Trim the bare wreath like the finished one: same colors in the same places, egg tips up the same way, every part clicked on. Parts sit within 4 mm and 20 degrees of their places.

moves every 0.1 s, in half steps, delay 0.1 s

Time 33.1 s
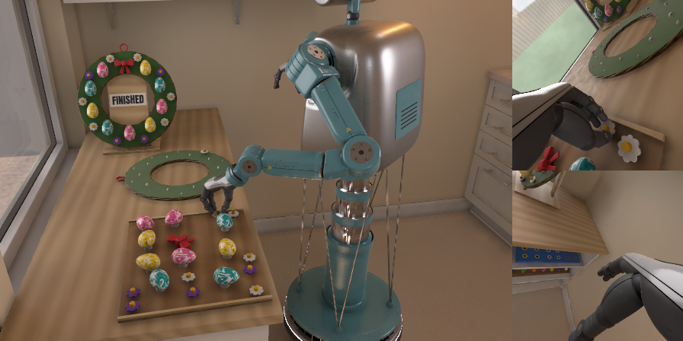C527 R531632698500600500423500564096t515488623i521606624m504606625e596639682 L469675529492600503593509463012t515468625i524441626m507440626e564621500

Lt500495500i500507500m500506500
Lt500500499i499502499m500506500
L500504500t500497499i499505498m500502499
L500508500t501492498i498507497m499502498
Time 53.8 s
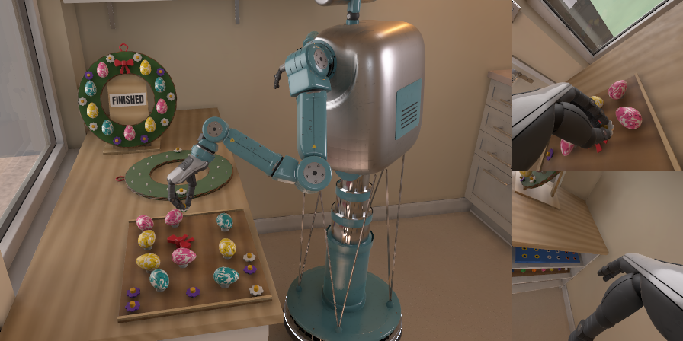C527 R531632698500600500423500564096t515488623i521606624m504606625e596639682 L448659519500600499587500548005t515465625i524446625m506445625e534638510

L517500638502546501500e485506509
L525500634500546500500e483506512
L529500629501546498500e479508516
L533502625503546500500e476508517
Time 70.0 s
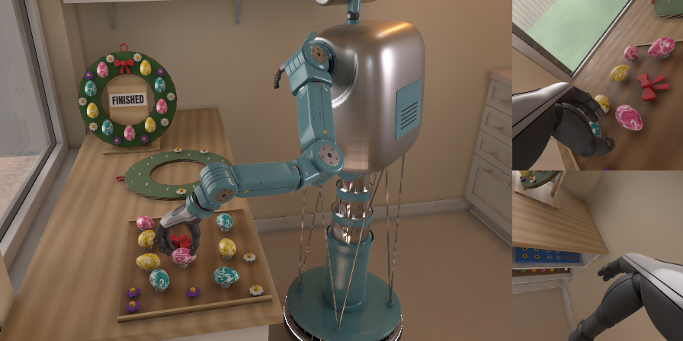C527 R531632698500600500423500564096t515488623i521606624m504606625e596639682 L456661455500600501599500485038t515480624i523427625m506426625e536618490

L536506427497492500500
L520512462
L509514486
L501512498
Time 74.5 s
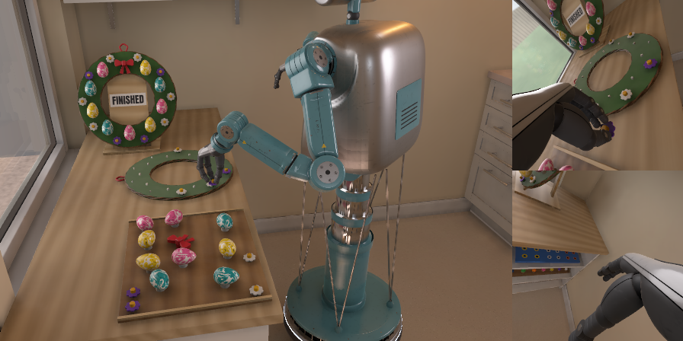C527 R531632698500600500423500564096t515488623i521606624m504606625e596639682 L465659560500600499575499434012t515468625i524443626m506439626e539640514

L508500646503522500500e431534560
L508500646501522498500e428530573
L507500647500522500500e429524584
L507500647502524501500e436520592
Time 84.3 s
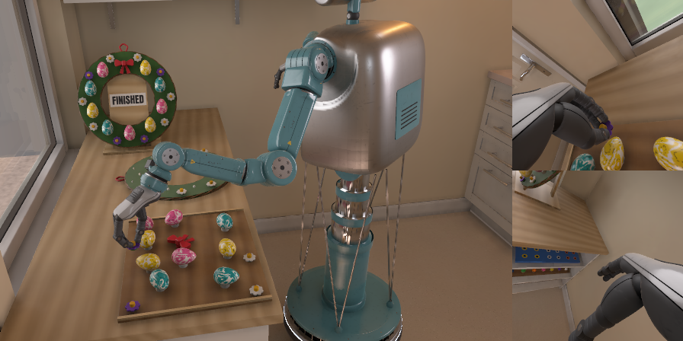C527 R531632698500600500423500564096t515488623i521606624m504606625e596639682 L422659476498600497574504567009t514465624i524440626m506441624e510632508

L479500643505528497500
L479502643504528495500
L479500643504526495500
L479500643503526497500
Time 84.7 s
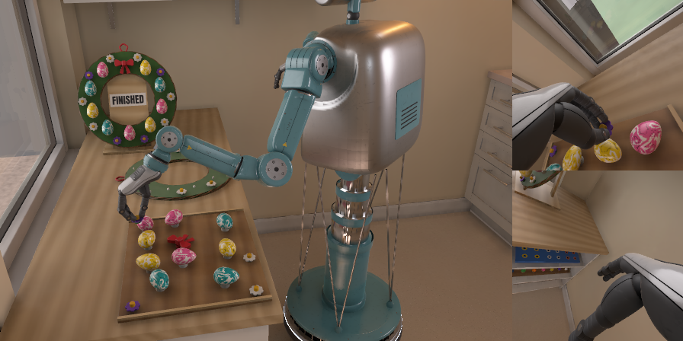C527 R531632698500600500423500564096t515488623i521606624m504606625e596639682 L418659505500600499586501552009t514465624i524440626m506441624e507636515

L479500643503526500500
L481500641502526501500
L481500641500526500500
L481500641501528498500
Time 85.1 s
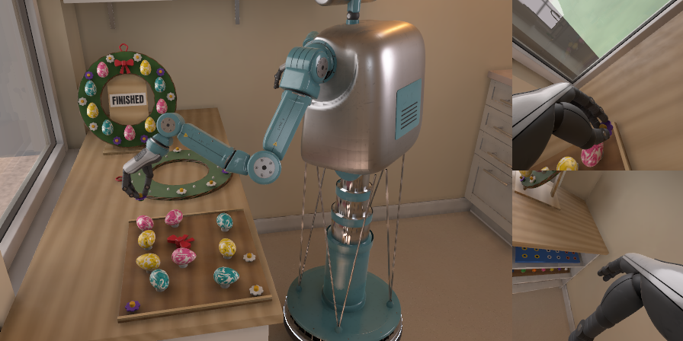C527 R531632698500600500423500564096t515488623i521606624m504606625e596639682 L413659535500600499594500535009t514465624i524440626m506441624e501638525

L479502640501526498500
L479500640502526501500
L481500641502526501500
L481500641502526501500
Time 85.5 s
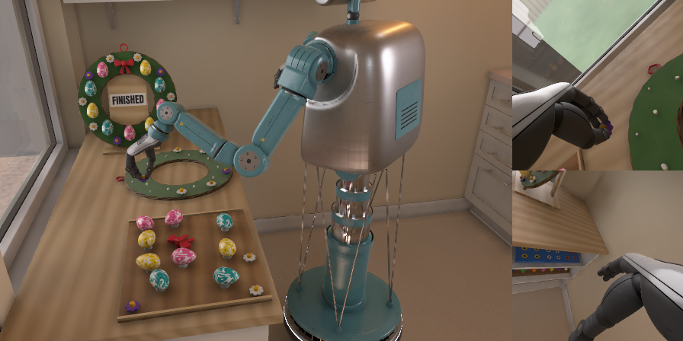C527 R531632698500600500423500564096t515488623i521606624m504606625e596639682 L409659564500600499599500517009t514465624i524440626m506441624e493637537

L482500640502526501500
L482500640501526498500
L481500641501526498500
L481500641502526501500
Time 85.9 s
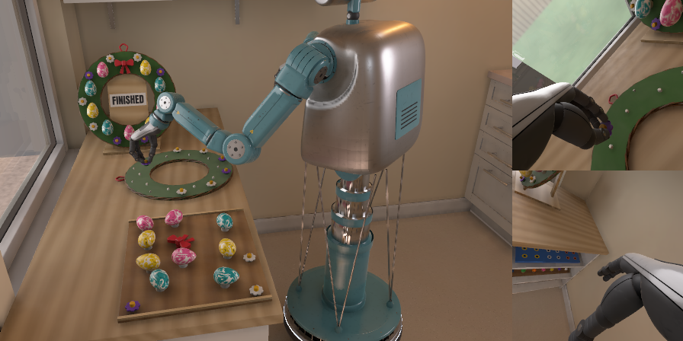C527 R531632698500600500423500564096t515488623i521606624m504606625e596639682 L404659593501600499600499498009t514465624i524440626m506441624e485633554

L482500640502528501500
L481500637502526501500
L482502627502524501500
L486516602502518501500
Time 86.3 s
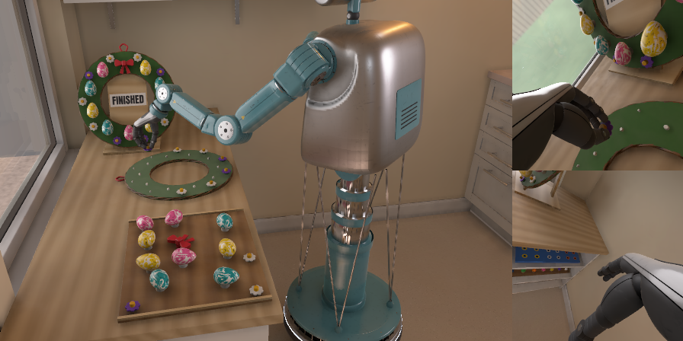C527 R531632698500600500423500564096t515488623i521606624m504606625e596639682 L400659622500600499598500480009t514465624i524440626m506441624e480624572

L490530572502514501500
L495538537
L497534513
L499522502
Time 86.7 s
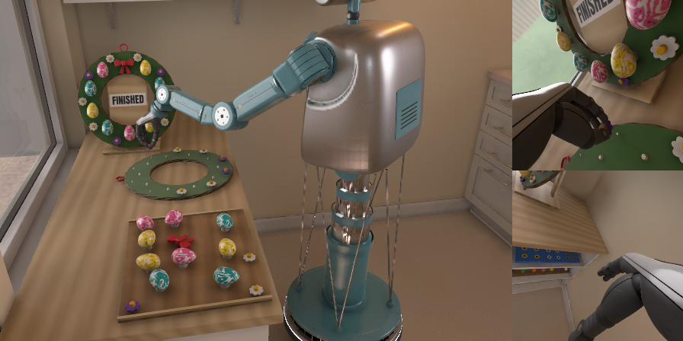C527 R531632698500600500423500564096t515488623i521606624m504606625e596639682 L399666632500600499596500474009t514465624i524440626m506441624e479620579

hold
hold
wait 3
L500500497
hold
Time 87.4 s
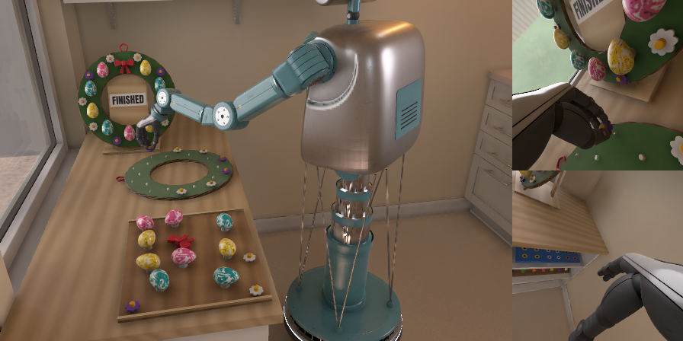C527 R531632698500600500423500564096t515488623i521606624m504606625e596639682 L399667632500600500597500474009t514465624i524440626m506441624e479620579

hold
hold
L500510503500496500500
L500520503500492500500
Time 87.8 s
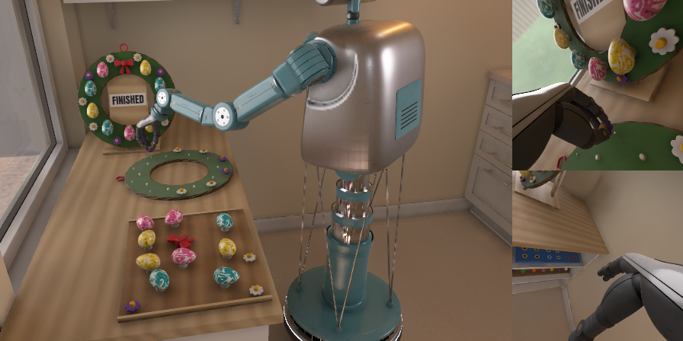C527 R531632698500600500423500564096t515488623i521606624m504606625e596639682 L399667631500600500597500475009t514465624i524440626m506441624e479620579

L502524504500492500500
L500522503500494500500
L502518501
L500514500
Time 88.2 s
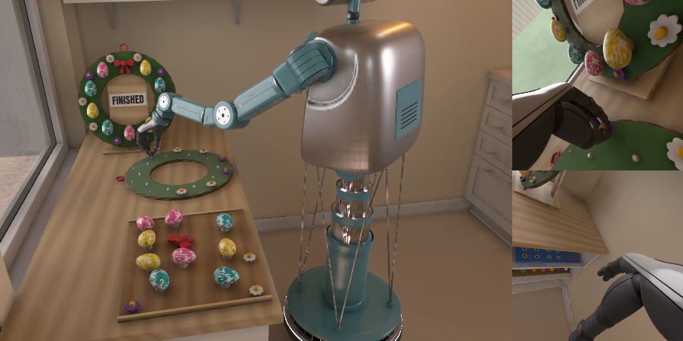C527 R531632698500600500423500564096t515488623i521606624m504606625e596639682 L399672632500600500598500479009t514465624i524440626m506441624e479619580

L500516500
L500514500
L500514500
L501518498
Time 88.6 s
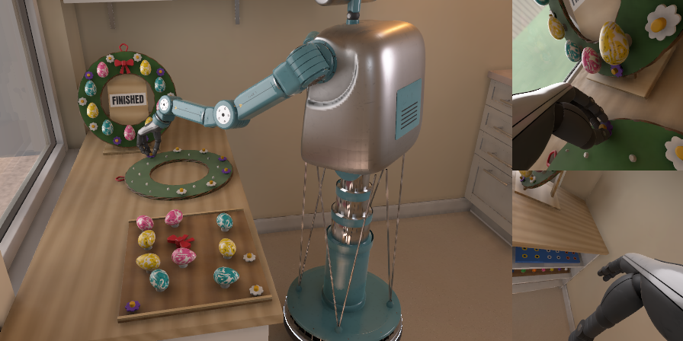C527 R531632698500600500423500564096t515488623i521606624m504606625e596639682 L399674632499600500598501479009t514465624i524441626m506441624e479619581

L501518498
hold
L501510498
L503502497
L503498497
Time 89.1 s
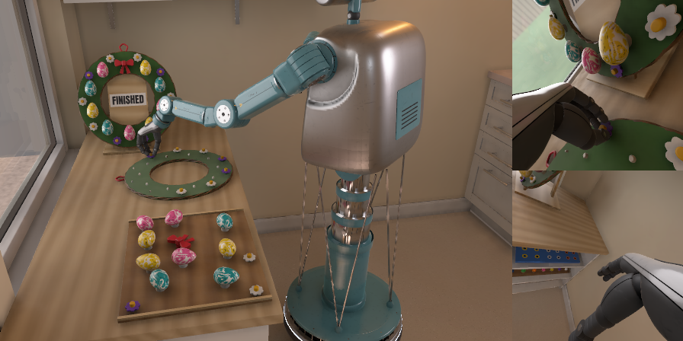C527 R531632698500600500423500564096t515488623i521606624m504606625e596639682 L399674632499600500598501479009t514465624i524441626m506441624e479619581

L503496497
L501496498t502494498i499505498m500499500
Lt501497499
Lt501497499
Lt501496499
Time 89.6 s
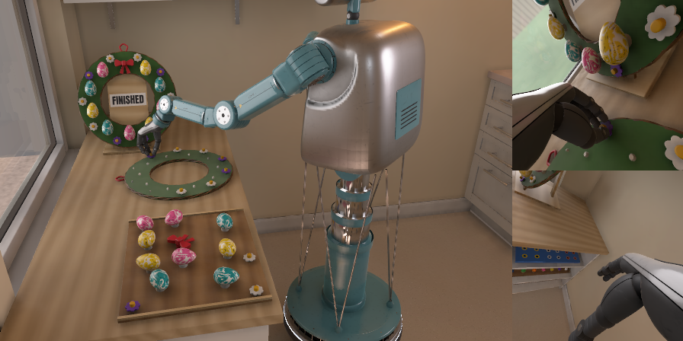C527 R531632698500600500423500564096t515488623i521606624m504606625e596639682 L399673632500600500598500479007t515462623i525440626m506440624e479619581

Li499507498m500501500
Lt501498499i499505498m500499500
L500502500t500506500i499498499m500494500
Lt500514501i501489500m500488501
Lt500516501i501488500m500488501
L500498500i500489500
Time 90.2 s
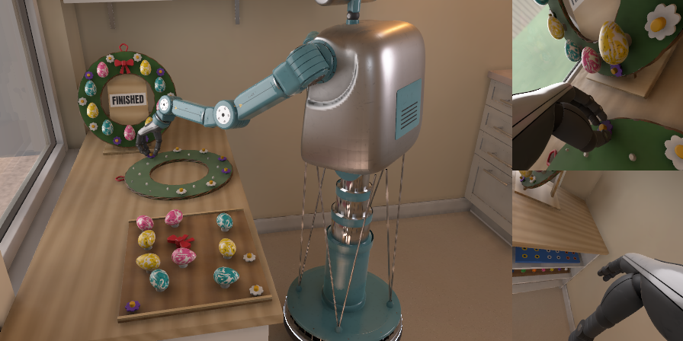C527 R531632698500600500423500564096t515488623i521606624m504606625e596639682 L399674632500600500598500479028t515474624i525432626m506430625e479619581

L500494500
L500480500i499498500
L501460498
L501440498
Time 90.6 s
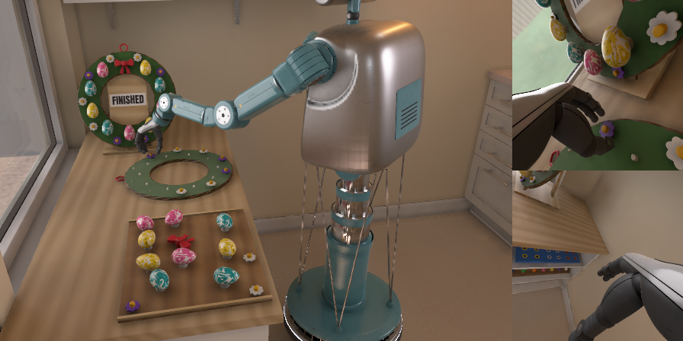C527 R531632698500600500423500564096t515488623i521606624m504606625e596639682 L399669632500600500598500479038t515479624i524427626m506427625e479620580

L502426494
L512418479500506500500
L527418455498516499500e494524447
L545420423500524497500
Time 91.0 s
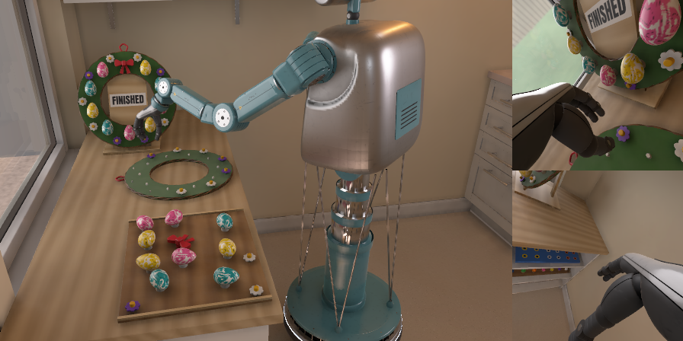C527 R531632698500600500423500564096t515488623i521606624m504606625e596639682 L402653628499600500597501474038t515479624i524427626m506427625e479622574

L559418399500532497500
L570418382500538500500
L572418376498542499500
L574418374498542499500
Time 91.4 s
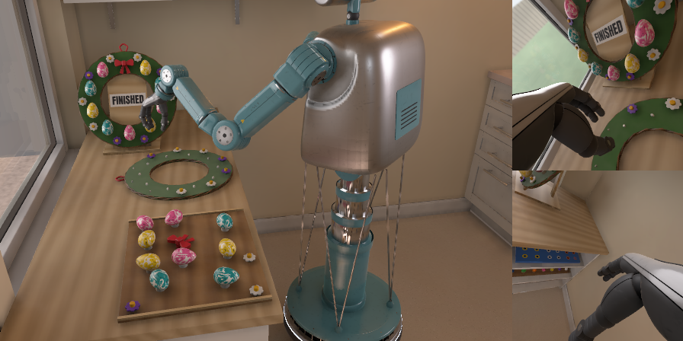C527 R531632698500600500423500564096t515488623i521606624m504606625e596639682 L415636605499600500587501451038t515480624i524427626m506427625e480629553

L572418373500542497500e499488393
L572418373500540497500e494462364
L572418373500540497500e499434337
L570422382497538497500e511422341
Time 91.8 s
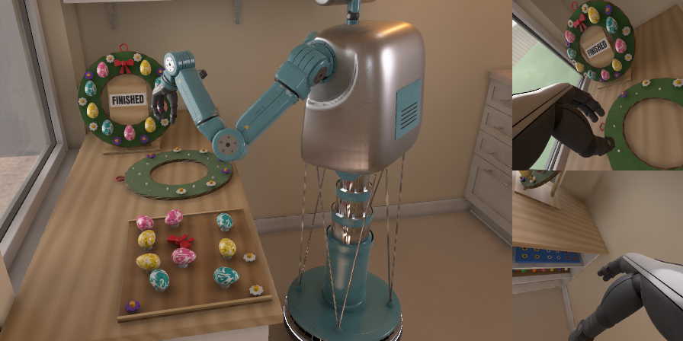C527 R531632698500600500423500564096t515488623i521606624m504606625e596639682 L432617576499600500567501426038t515480624i524427626m506427625e481623525

L563428397500536497500e522428374
L547444423500526497500e521446417
L528466453500516497500e514468454
L512484479500508497500e506482479
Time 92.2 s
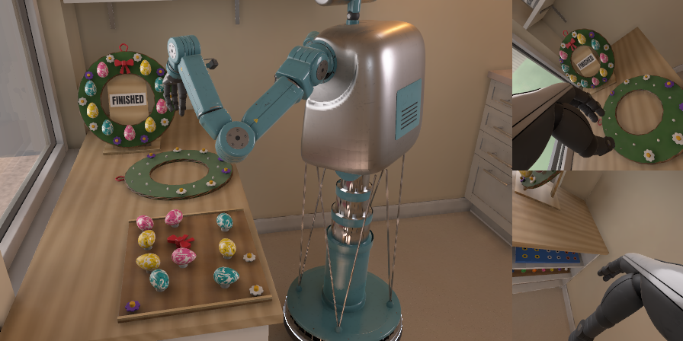C527 R531632698500600500423500564096t515488623i521606624m504606625e596639682 L441608563499600500555500416038t515480624i524427626m506427625e485612507

L502494491
hold
hold
hold
hold
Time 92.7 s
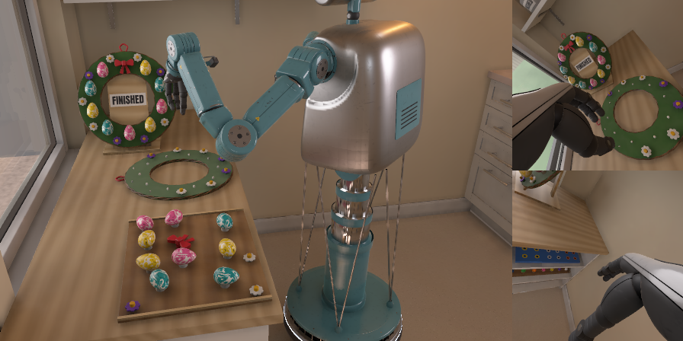C527 R531632698500600500423500564096t515488623i521606624m504606625e596639681 L441607562500600500554500416038t515480624i524427626m506427625e485611506

L499502494500498500500e506492487
L497512475500490500500e523494472
L495522449500480500500e541506466
L491538413500468500500e565524465
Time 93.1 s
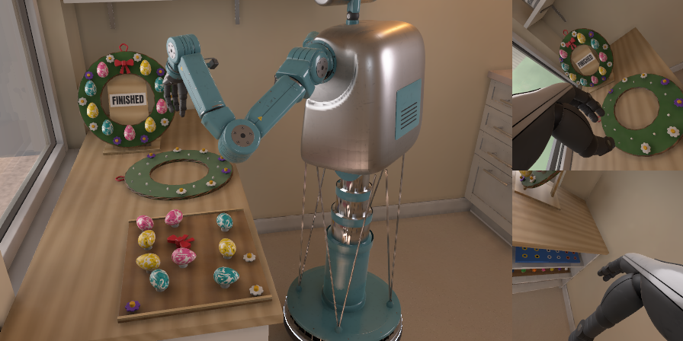C527 R531632698500600500423500564096t515488623i521606624m504606625e596639682 L441609557500600500559500420038t515480624i524427626m506427625e490611501

L486550383500456500500e578538471
L486556365500450500500
L485558359500448500500
L485560359497446500500
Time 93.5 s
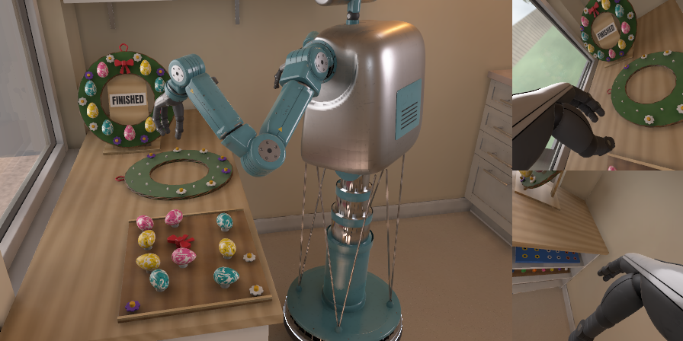C527 R531632698500600500423500564096t515488623i521606624m504606625e596639682 L438620531500600501582501443038t515480624i524427626m506427625e506620498

L485562359497446500500
L484562358497446500500
L485562357498446499500
L484562358498446499500
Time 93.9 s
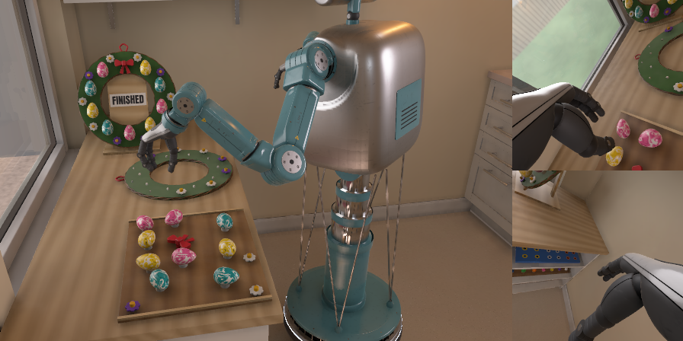C527 R531632698500600500423500564096t515488623i521606624m504606625e596639682 L435632501500600501598500478038t515480624i524427626m506427625e516625498

L484562358497446500500
L484562358497446500500
L484560358499446502500
L483560360499446502500
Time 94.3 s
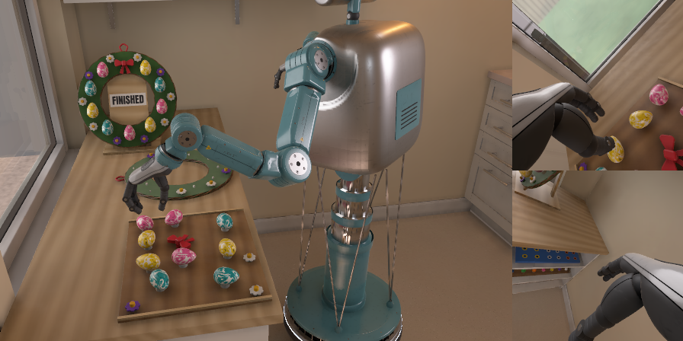C527 R531632698500600500423500564096t515488623i521606624m504606625e596639682 L433645472500600501599500516038t515480624i524427626m506427625e517625498

L484562361497446500500
L484560364497448500500
L485556372499452502500
L487548399499460502500
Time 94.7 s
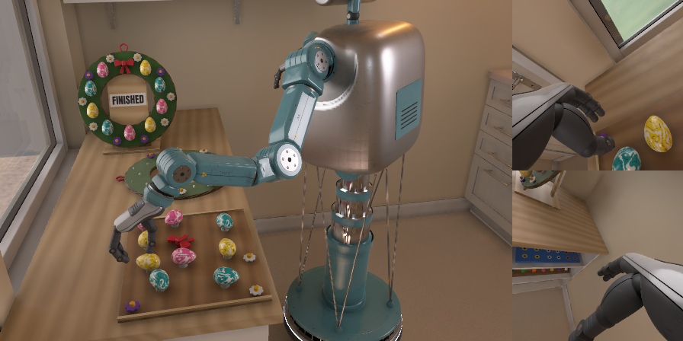C527 R531632698500600500423500564096t515488623i521606624m504606625e596639682 L430657444500600501586499551038t515480624i524427626m506427625e509620496

L488538429497472500500
L492528462497484500500
L496520486
L497512497
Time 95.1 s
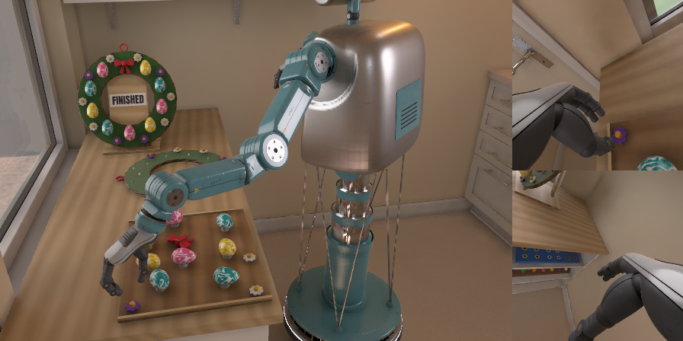C527 R531632698500600500423500564096t515488623i521606624m504606625e596639682 L429663434500600500579500562038t515480624i524427626m506427625e502614495

hold
hold
hold
hold
L500516503497500503500t500495500i500506500m500505500
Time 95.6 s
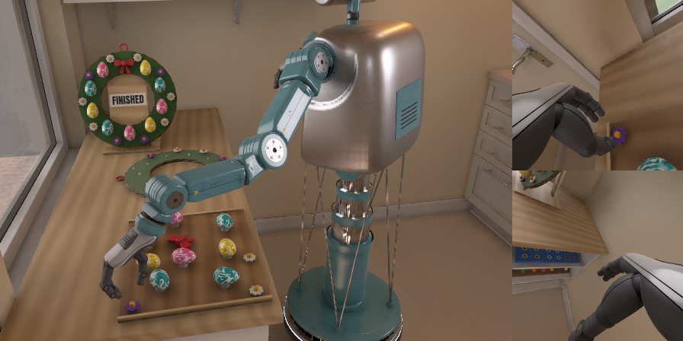C527 R531632698500600500423500564096t515488623i521606624m504606625e596639682 L429664434500600500579500562038t515480624i524427626m506427625e502614495

L500532503494500508500
L503544503492500509500t500495500i500506500m500505500
L502544501492500509500t500496500i500506500m500505500
L502538501t500496500i500506500m500505500
